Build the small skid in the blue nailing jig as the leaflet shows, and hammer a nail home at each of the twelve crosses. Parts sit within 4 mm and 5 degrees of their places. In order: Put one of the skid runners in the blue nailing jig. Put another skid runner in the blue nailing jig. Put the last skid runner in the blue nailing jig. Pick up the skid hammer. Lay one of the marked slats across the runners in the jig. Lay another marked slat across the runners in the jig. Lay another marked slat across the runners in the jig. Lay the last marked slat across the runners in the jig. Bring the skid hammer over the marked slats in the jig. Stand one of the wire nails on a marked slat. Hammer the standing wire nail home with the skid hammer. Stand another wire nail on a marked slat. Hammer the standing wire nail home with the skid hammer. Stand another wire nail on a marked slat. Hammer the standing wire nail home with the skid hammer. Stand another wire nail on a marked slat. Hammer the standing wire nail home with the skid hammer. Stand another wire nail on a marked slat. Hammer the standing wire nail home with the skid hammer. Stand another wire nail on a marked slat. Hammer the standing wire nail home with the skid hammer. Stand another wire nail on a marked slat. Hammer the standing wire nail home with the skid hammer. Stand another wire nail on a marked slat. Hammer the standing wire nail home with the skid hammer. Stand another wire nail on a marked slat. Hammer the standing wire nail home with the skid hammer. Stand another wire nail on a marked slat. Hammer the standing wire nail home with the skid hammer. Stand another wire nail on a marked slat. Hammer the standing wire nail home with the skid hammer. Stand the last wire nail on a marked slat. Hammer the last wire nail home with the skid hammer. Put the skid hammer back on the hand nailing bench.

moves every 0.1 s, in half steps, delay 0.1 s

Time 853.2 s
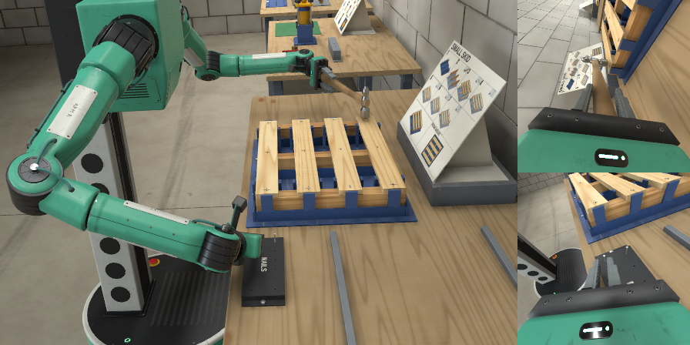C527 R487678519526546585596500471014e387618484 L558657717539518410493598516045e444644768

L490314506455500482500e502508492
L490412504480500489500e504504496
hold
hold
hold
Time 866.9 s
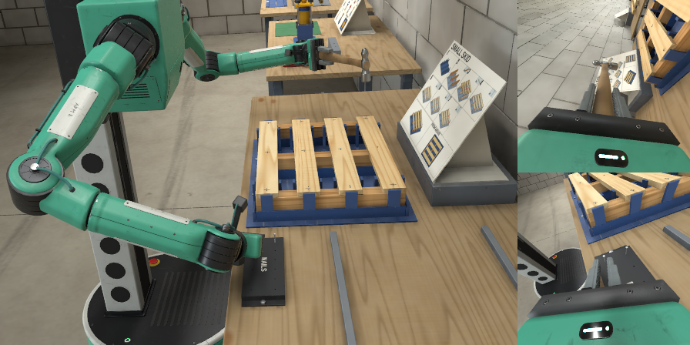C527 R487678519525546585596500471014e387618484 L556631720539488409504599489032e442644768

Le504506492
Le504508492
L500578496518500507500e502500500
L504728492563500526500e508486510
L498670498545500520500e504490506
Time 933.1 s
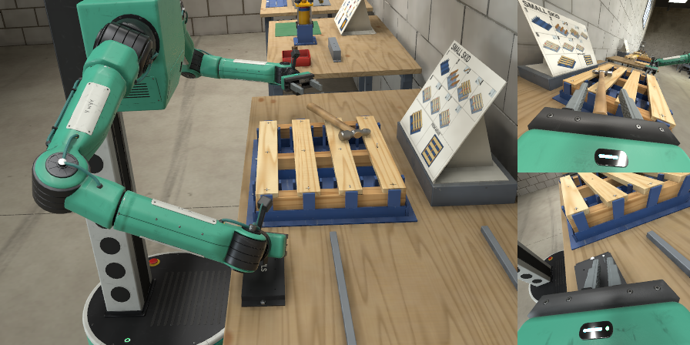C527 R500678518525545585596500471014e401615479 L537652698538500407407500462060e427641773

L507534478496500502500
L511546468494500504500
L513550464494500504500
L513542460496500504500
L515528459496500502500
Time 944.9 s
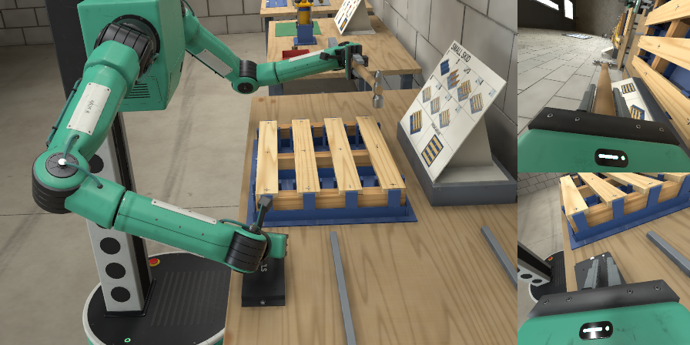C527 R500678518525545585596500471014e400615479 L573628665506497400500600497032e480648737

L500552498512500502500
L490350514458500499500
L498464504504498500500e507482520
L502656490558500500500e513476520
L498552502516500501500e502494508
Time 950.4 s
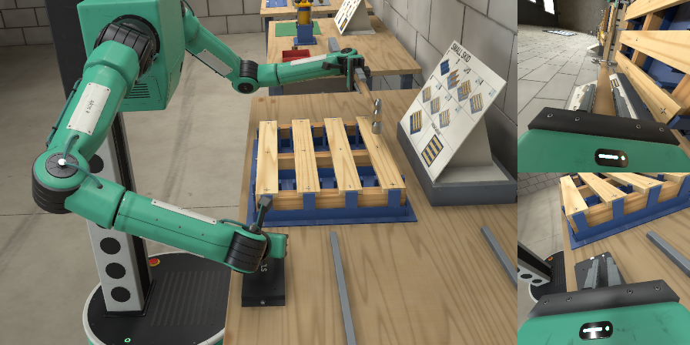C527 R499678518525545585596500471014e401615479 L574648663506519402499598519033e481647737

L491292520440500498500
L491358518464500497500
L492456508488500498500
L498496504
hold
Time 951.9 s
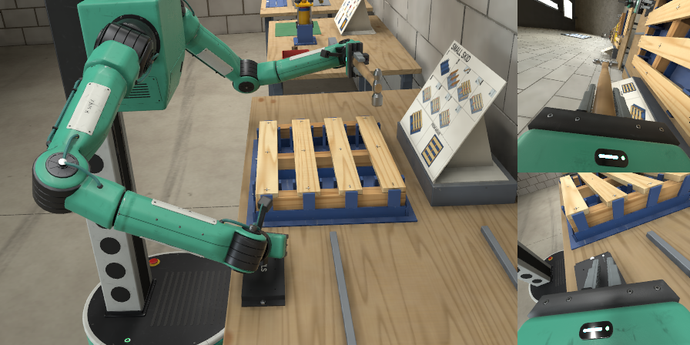C527 R500678518525545585596500471014e400615479 L573625666506496400500600496032e481647736

L504652486542500505500
L503742482572500503500e506488512
L498554500514500502500e502494510
L493344520454500500500
L496462508500500500500
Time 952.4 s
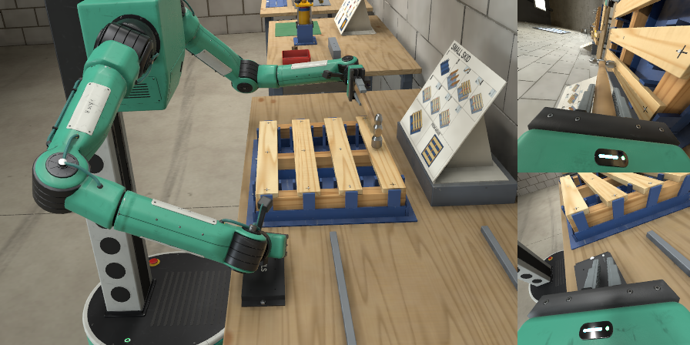C527 R500679518525545585596500471014e400615479 L574644664506510401498599510034e480647737

L500654492556500500500
L496554500516500503500
L495342518452500500500
L496468508498500500500e504486514
L498654492554500500500e509480518
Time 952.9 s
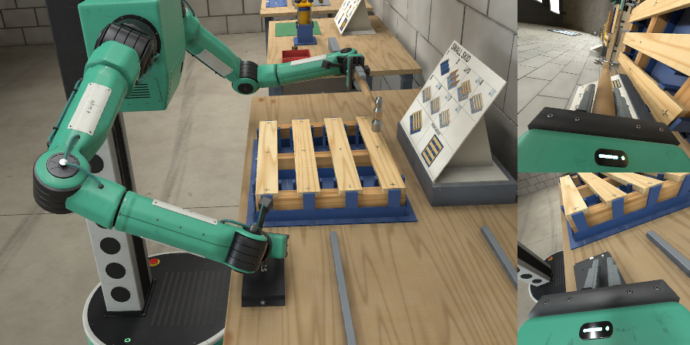C527 R500679518525545585596500471014e401615479 L574634665506504400498600504033e480648736

L496554502516500501500e500496508
L495346518452500498500e500504496
L496468508496500500500e502496504
L498656492554500502500e508490504
L496554500514500504500
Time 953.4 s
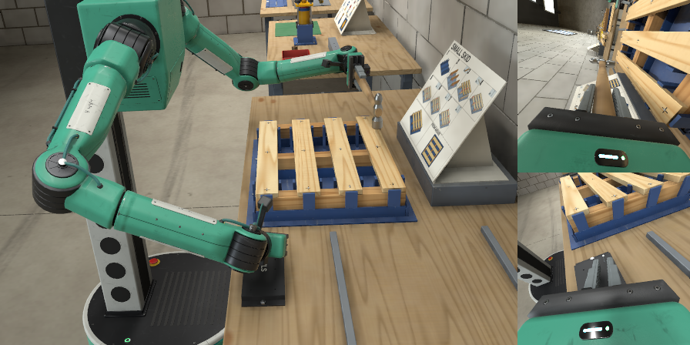C527 R499678518525545585596500471014e401615479 L574646664506517402498598517032e481646738

L493320520444500498500
L491314524448500498500
L492410514
hold
hold
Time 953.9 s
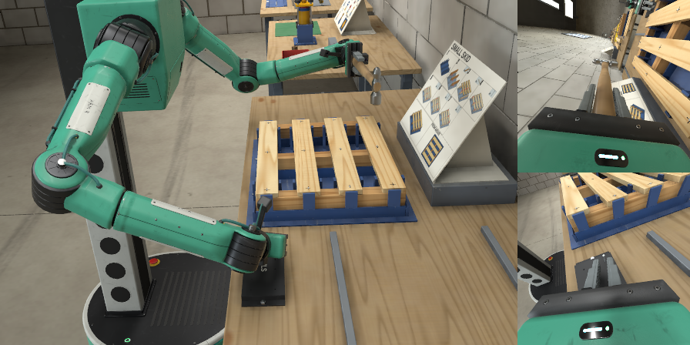C527 R499678518525545585596500471014e400615479 L573625667506496400498600496032e480647737

L498498502
hold
hold
L496496502
hold
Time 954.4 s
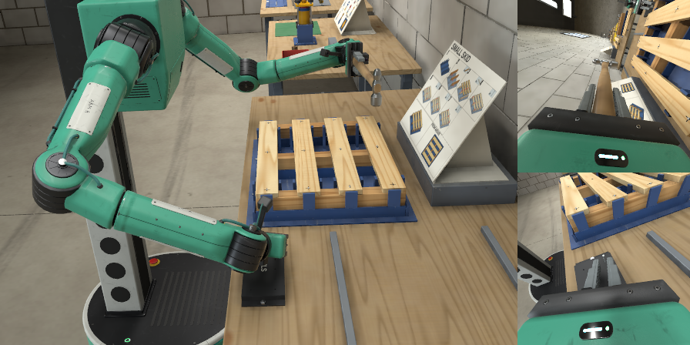C527 R500678518525545585596500471014e400615479 L573625667506497400498600497032e480646738

hold
hold
L500496496
L504522490500500500500
L505650480542500501500
L503740480570500502500
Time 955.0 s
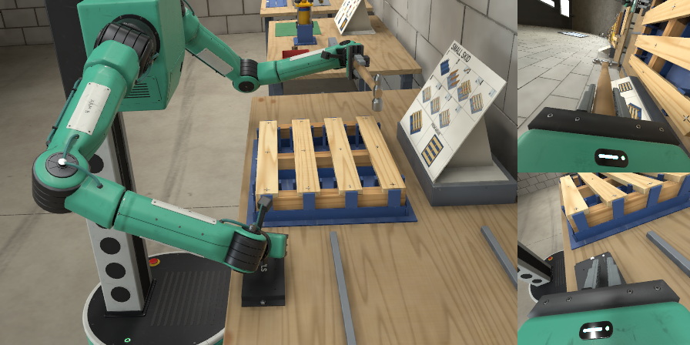C527 R500678518525545585596500471014e400615479 L574631665506503400498600503032e481646737

L498554500512500502500e502494508
L493350518458500501500e504492510
L496464510510500500500e509484516
L498654492564500500500e508488508
L496552502518500503500e500500504
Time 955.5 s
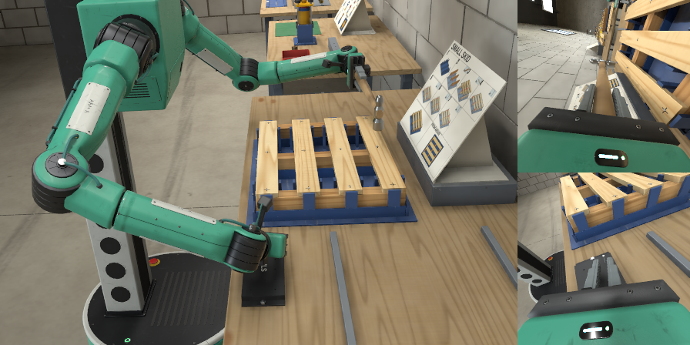C527 R499678518525545585596500471014e401615479 L574646664506519402498598519033e481646738

L495348518456500500500e500502498
L496470506500500500500e504492508
L498654490556500500500e508488506
L494552502514500504500e498500502
L495320522444500500500e502504494
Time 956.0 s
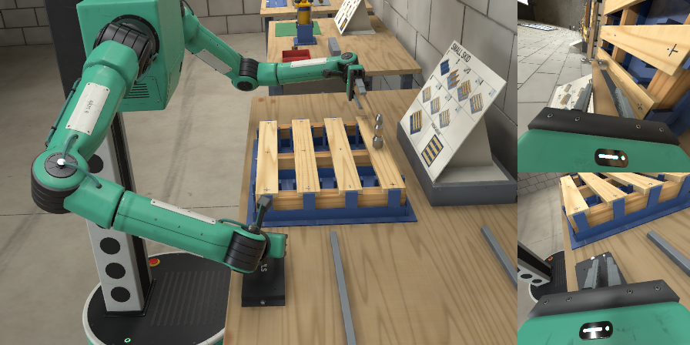C527 R499678518525545585596500471014e400615479 L574653663506526404498597526045e481646738

L493314522448502498500
L492410512
hold
hold
L498494502492500498500
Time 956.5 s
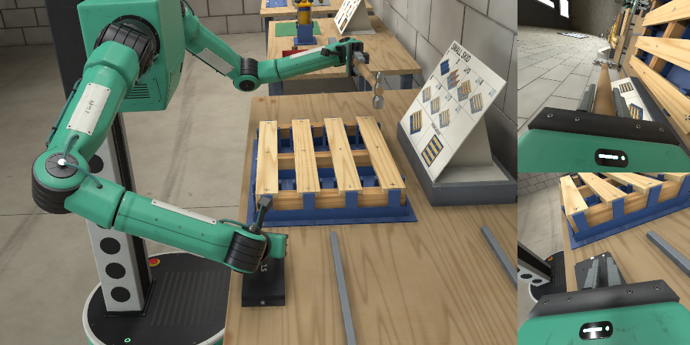C527 R500678518525545585596500471014e400615479 L574626666505500400498600500032e481646738

hold
L494494502490500498500
L490494502
L492578494518498497500
L501728482566498500500
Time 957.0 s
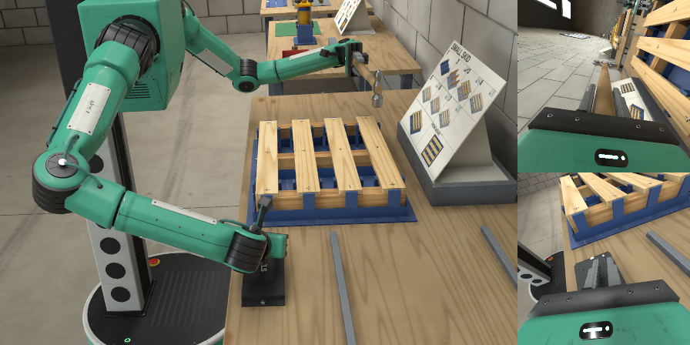C527 R500678518525545585596500471014e400615479 L573627666506499400500600499032e480647738

L502670490548500502500e504492506
L496404512466502499500
L494374514464500499500
L498590498534500501500
L500634494540500503500
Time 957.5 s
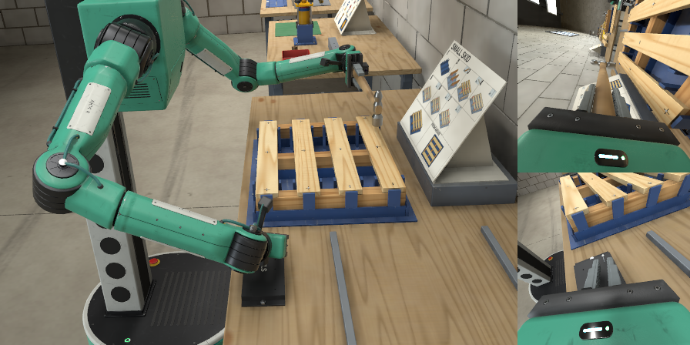C527 R500678518525545585596500471014e401615479 L573640665506512401500599512031e480646738

L496400512468500499500
L494374514466500499500
L500588498536500501500e511482518
L500634494544500502500e507484516
L496404514470500499500e502498500
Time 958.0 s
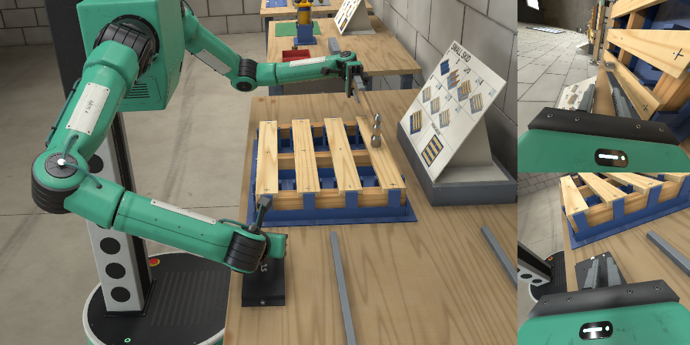C527 R499678518525545585596500471014e401615479 L573652664505523403499597523041e480646739

L493292524440500498500e502502494
L491356520462500495500e506498498
L492456508e504502494
Le504502494
hold
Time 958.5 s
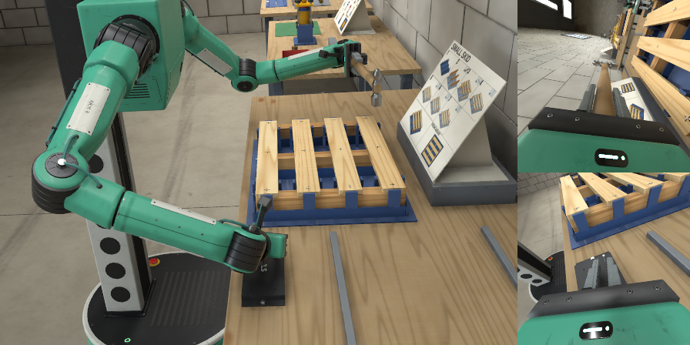C527 R500678518525545585596500471014e400615479 L572626667506497400500600497032e480646739

hold
hold
L496492502
hold
L498494502
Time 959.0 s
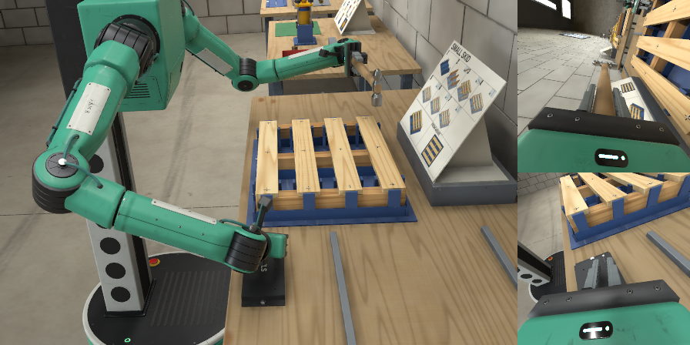C527 R500678518525545585596500471014e400615479 L572625667506497400500600498032e480646739

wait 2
L496494498
L498520494500500500500
L503652482542500503500
L507742478572500503500
L500552498514500502500
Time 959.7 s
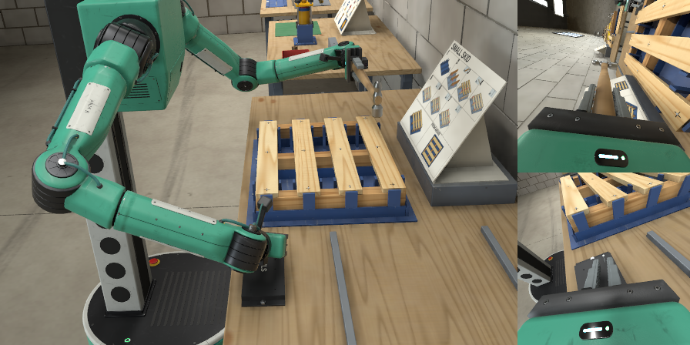C527 R499678518525545585596500471014e401615479 L573638665506511401500599511032e480646739

L491348518462500501500
L496466508508500500500e507482520
L500654492560500500500
L498550502516500503500
L495348518456500500500
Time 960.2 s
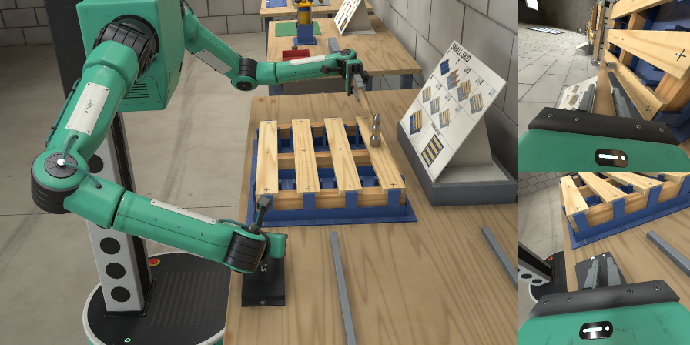C527 R499678518525545585596500471014e400615479 L573651664505525403500597525041e480646739

L496468506500498500500e502492508
L500654490554500500500e508488508
L496552500514500502500e500500502
L495348518454500500500e500504496
L498466508498500500500e504492506
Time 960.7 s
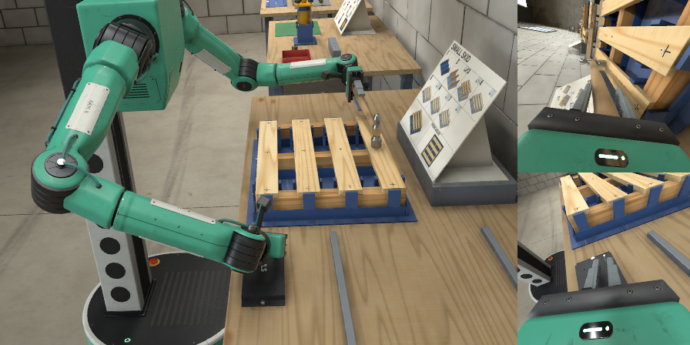C527 R499678518525545585596500471014e400615479 L573649664506520402499598520036e480647738

L502656490554500502500e508490504
L496552500514500504500e498500500
L493322520446500498500e498504494
L491312524450500498500e504498498
L490410512476502497500
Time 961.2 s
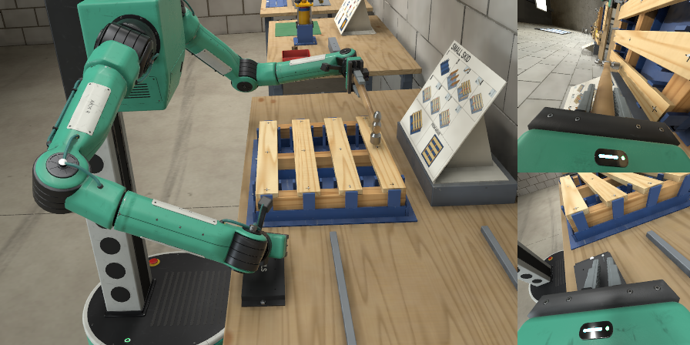C527 R500679518525545585596500471014e401615479 L573636665506508401499600508035e480646738

hold
hold
L498496504494498500500
L496494502492498500500
L498494504490500500500
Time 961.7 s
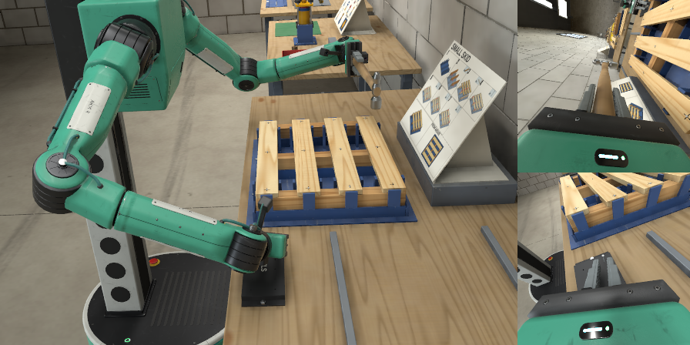C527 R500678518525545585596500471014e401615479 L573625667506500400500600500032e480646739

L502494506490502500500
L506578498516500503500
L507728482566498504500
L502670488548498502500e502494508
L492402510466500499500e500498502
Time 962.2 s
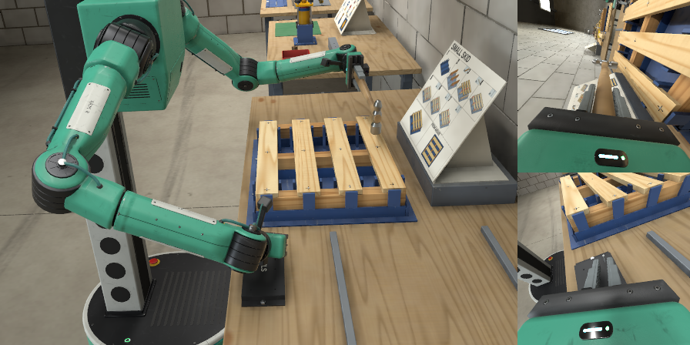C527 R500678518525545585596500471014e400615479 L574648665506522403498598522034e481646739

L493374516462500499500e500500502
L498590498534500501500e508492504
L500636492540500503500e504498500
L496400512466500499500e500504494
L494372514464500499500
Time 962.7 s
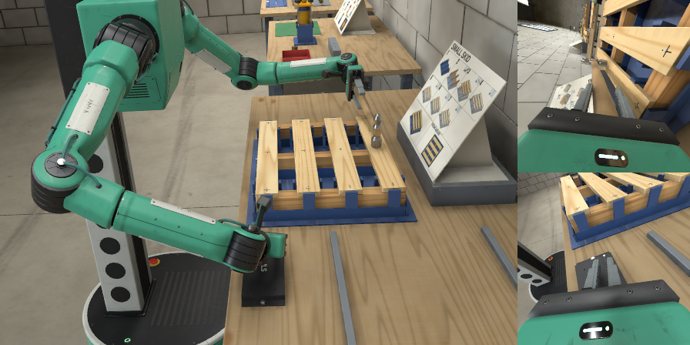C527 R499678518525545585596500471014e400615479 L574653665505524403498597524042e480645739

L498588498536500501500
L498636492544500502500
L496404512470500499500
L494374514466500499500
L498586496536500499500
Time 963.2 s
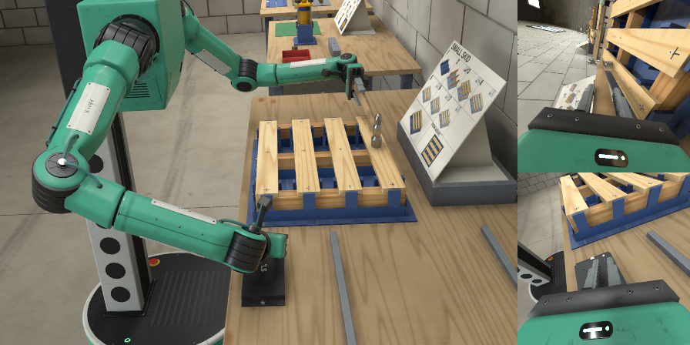C527 R500679518525545585596500471014e401615479 L574643665506512401497599512036e480647738

L500634492544500500500
L496402512470500499500e504496504
L493290522440500498500e506494504
L491358518464502497500e508492502
L492456508e506498494
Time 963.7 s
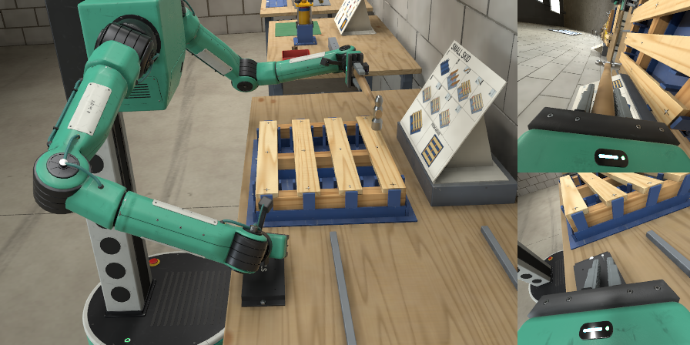C527 R500679518525545585596500471014e401615479 L573630667506501400498600501032e480646739

L498496504496500500500e504502494
Le504502494
hold
L494492500
L492494498492500496500
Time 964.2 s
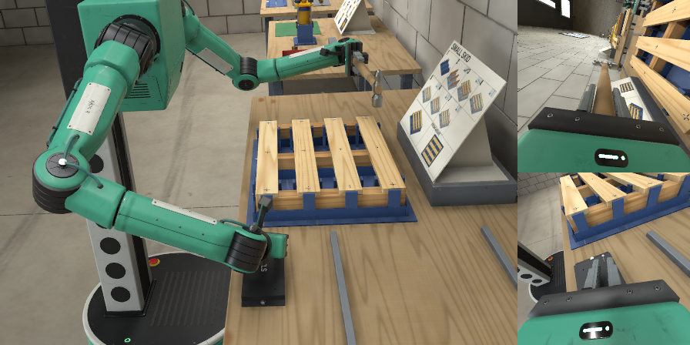C527 R500678518525545585596500471014e400615479 L573625668506499400498600498032e480645739

L498580488520500497500
L505728476568500502500
L504668488548500502500
L494402512464500497500
L493374516468498499500
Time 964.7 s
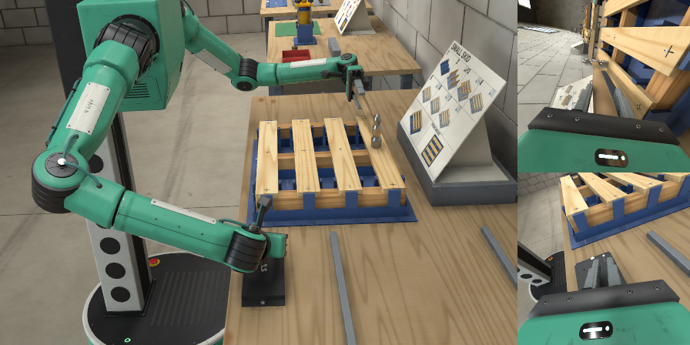C527 R500678518525545585596500471014e400615479 L573653664505523403499597523041e480646738

L500588496538500501500
L502636492544500502500
L496404512468500499500e504496504
L495374516464500499500e500492512
L500588498536500501500e510486510
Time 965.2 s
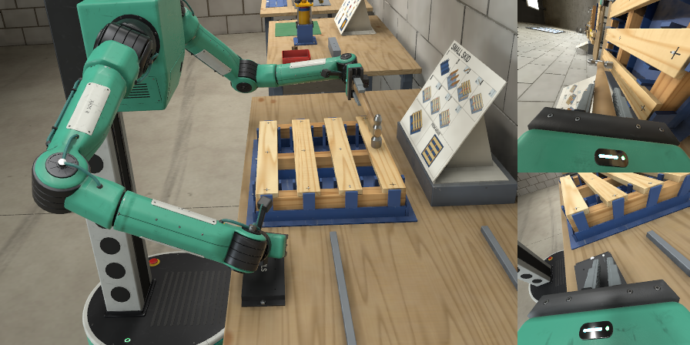C527 R500679518525545585596500471014e401615479 L573643665506512401499599512036e479647738

L500634492542500503500e506494502
L496404512468500499500e500502496
L494374514466500499500e500498502
L500588496536500499500e508490506
L500636492544500500500e506496502
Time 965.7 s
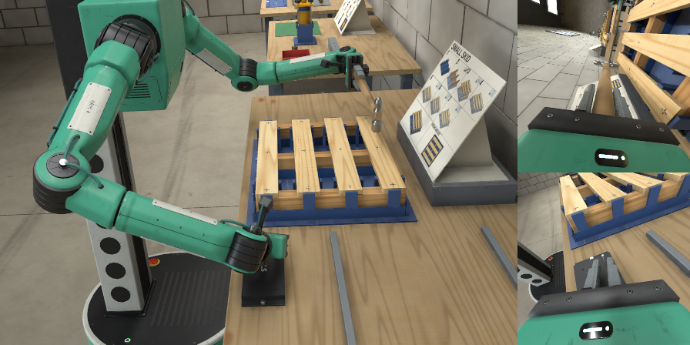C527 R500679518525545585596500471014e401615479 L573636666505507400499600507032e480646739

L496406512470500499500e500502496
L491290524440500498500e500502494
L491356522462500497500e504498496
L492456508e504502494
L498496502e504502496
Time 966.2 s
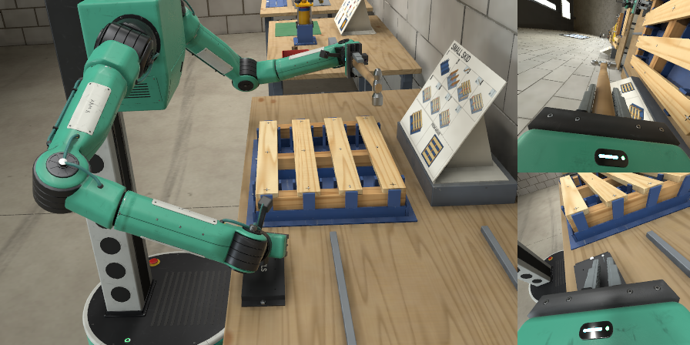C527 R500678518525545585596500471014e401615479 L572625667505497400500600497032e480646739

Le504500494
hold
hold
R500502510
R505504518
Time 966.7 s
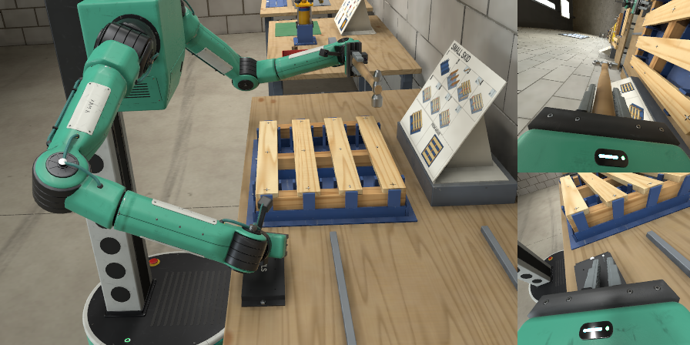C527 R500678518525545585596500471014e401615479 L572625667506498400500600498032e480646739

R505504520
R503504518
R500506512
R500506504
R498506502
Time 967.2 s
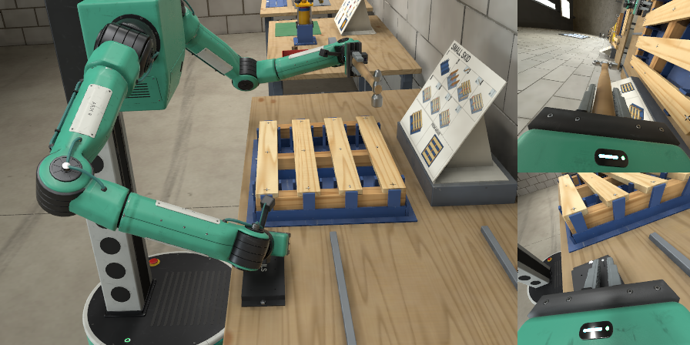C527 R501680522525545586596500471014e401618480 L572625667506498400500600498032e480646739

hold
R498500500
hold
hold
hold
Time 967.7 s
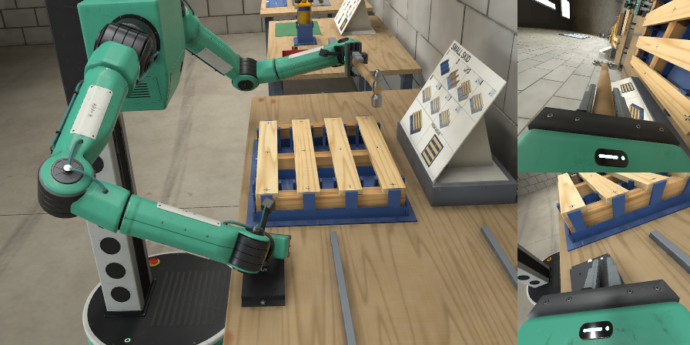C527 R501682522525545585596500471014e402619481 L572625667506498400500600498032e480646739

R498498502500500500497
hold
R496498502500500500497
hold
R498498502498500500497
R498498502
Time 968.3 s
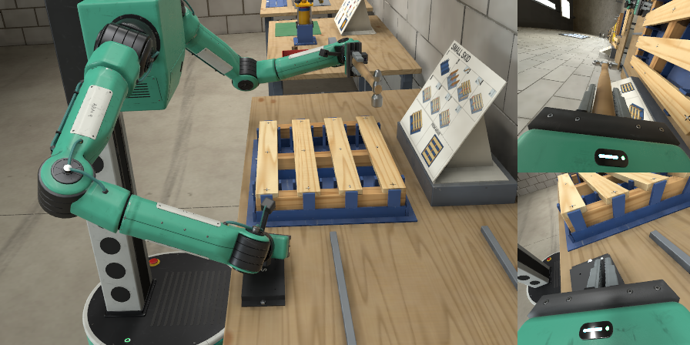C527 R501682522525545586596500471007e402619481 L573625667506498400500600498032e480646739

hold
hold
hold
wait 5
R498492502
R498486502
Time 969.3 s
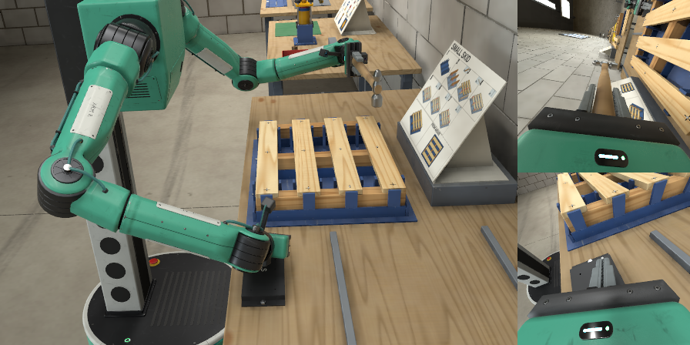C527 R501682522525546585596500471002e402618480 L572625667506498400500600498032e480646739

R498478502
R498470502
R500454502
R502438504 L498496498
R514416510 L501498476492502498500
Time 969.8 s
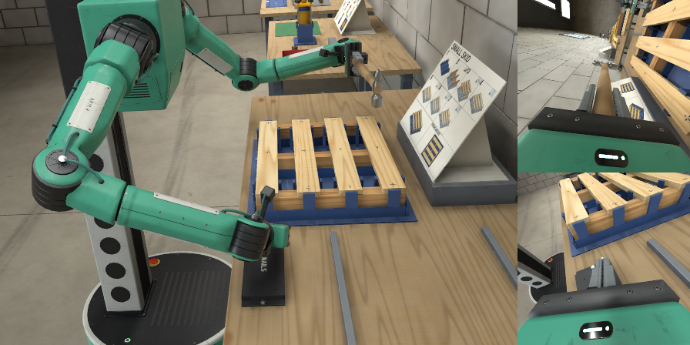C527 R502673522525546585596500471002e401614479 L573625667506498400500600498032e480646739

R531406517502502500500 L504502450490504498500
R553422526502504500500e539468485 L507506426488506500500
R571446534500506498500 L509508414488506500500
R577470533500508498500e556530504 L509508416488506500500
R577488533500510498500e549572520 L505506422488506498500
